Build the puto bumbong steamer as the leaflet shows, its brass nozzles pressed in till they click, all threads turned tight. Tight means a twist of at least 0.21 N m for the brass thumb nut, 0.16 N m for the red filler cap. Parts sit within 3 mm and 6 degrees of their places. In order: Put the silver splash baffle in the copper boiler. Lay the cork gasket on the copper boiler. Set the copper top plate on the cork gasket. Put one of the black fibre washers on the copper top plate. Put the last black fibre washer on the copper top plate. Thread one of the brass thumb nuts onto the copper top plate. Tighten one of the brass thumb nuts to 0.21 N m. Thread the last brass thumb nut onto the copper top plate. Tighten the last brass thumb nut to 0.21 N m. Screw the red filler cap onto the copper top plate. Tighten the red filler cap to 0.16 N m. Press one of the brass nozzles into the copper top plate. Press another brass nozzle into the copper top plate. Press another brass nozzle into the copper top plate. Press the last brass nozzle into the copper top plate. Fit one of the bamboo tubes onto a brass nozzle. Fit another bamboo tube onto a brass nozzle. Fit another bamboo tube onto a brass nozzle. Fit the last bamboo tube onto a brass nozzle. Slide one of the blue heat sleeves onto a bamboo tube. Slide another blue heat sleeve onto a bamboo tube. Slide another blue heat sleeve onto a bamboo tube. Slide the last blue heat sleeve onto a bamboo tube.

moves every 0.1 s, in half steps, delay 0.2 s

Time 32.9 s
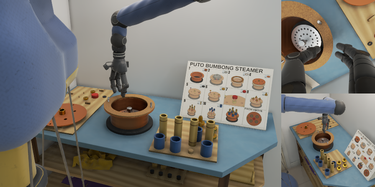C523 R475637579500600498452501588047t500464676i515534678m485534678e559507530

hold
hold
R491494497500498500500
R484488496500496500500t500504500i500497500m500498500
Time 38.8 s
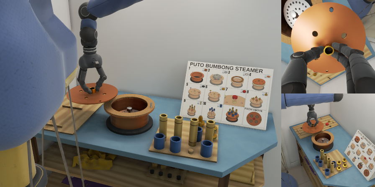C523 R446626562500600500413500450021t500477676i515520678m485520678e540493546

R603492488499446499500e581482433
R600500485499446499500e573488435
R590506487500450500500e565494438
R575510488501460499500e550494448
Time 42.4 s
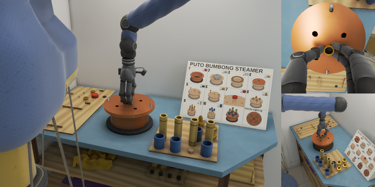C523 R487638556500600498471498404022t500477676i515521678m485521678e569492521

Rt500491501i500509500m500509500
Rt500489501i500511500m500511500
Rt500488501i500511499m500511500
Rt500490501i500504500m500505500
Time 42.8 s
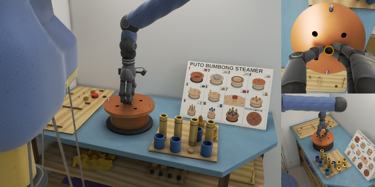C523 R487638556500600498471498404029t500473676i515525678m485525678e569492521

Rt500492501i500499500m500500499
R499496499m500498500
R499486499t500501500i500497499m500497499
R499472499t500515497i500491498m500491498
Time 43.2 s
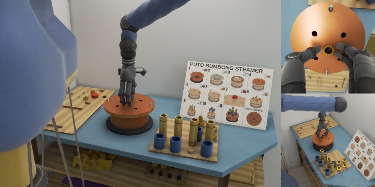C523 R487638556500600499471499404047t500464676i515533678m485534678e569492521

R497458497t500525493i500485496m500485496e507476493
R498454496t500501501i500502501m500502501e507472493
R498456496
R497468497
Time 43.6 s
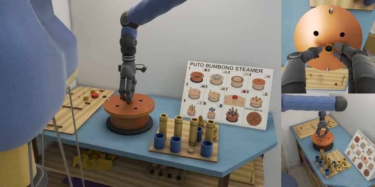C523 R488634556500600498471498404035t500470675i515527677m485528677e570489520

R497484500t500495501
Rm500501500
R499498499
hold
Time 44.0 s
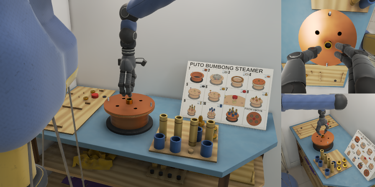C523 R487626556500600498471498404041t500468677i515531678m485531678e571485519

Rt500497501i500503501m500503501
Rt500484504i500517504m500517504
Rt500461505i500538504m500532504
Rt500450500i500545500m500548500
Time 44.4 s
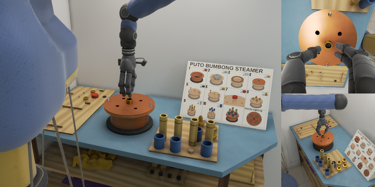C523 R488626556500600498471498404043t500466677i515532679m485532678e571485519

Rt500461496i500541495m500543496
Ri500526495
Rt500489497i500513497
Rt500493498
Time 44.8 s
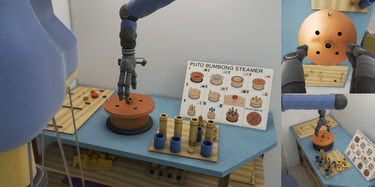C523 R488626556500600498471498404126t500423681i515572682m485571682e571485519

hold
R497496500t500509500i500491500m500492500
R497492500t500513500i500488500m500488500
R497492500i500489500m500489500
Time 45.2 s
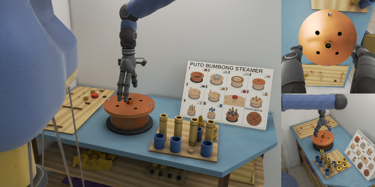C523 R488626556500600498471498404152t500407677i515591678m485590678e571485519

R496492502t500509499i500489499m500489499
R494494503t500507500i500489500m500489500
R493494504t500507500i500489500m500489500
R492494509t500506500i500488500m500488500
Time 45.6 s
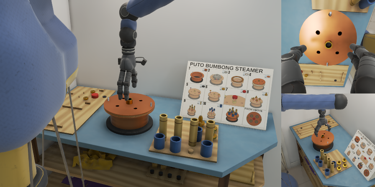C523 R487625557500600498471498404133t500421677i515576678m485576678e571485520

R490494513500498500500t500507500i500488500m500488500
R486494517t500508500i500489500m500488500
R482496522500498500500t500508500i500488500m500488500
R482500524501498499500t500509500i500488500m500488499
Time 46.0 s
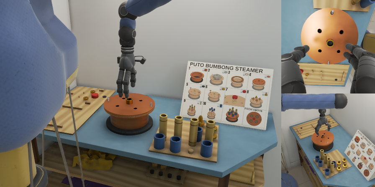C523 R486624558500600498471498404112t500428677i515563678m485563678e570484521

R481502529501498499500t500509499i500488494m500488493e479502522
R480502533501496501500t500510500i500488489m500488488e481496520
R480502536t500510500i500487483m500488484e476502522
R477504536500498500500t500510499i500489487m500489488
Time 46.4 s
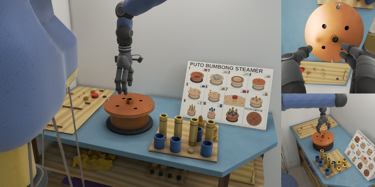C523 R483625564500600498473498404088t500439677i515549678m485548677e565484526

R475508537501496499500t500512492i500490493m500490494
R474506542t500512486i500497498m500497498
R474510542500496500500t500512484i500496500m500496500
R474508542t500511489
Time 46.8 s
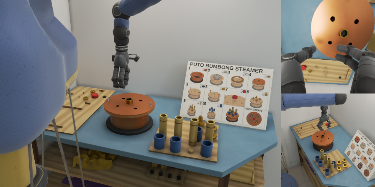C523 R478626574500600498476498403055t500453675i515531660m485531660e559485532

R474510542503496500500t500508495m500498500
R474512539503496500500t500503501
R474512539t500498504i500496499m500496499
R474512542500496500500t500495502i500499500m500499500e462510528
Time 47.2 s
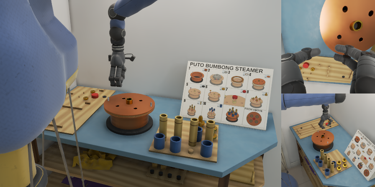C523 R473629583500600499478499402037t500468659i515528660m485527660e552487538

R474512542t500504498
R474512542503496500500t500505497m500502500
R475514540i500501500
R475514537503498500500m500501500
